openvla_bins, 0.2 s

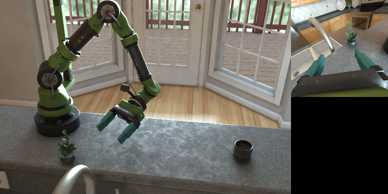R -116 120 1076, -62 67 -41, -74 -32 59, 94. Camera 706, 0 -87 -49

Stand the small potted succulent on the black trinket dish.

97 133 128 125 144 141 255
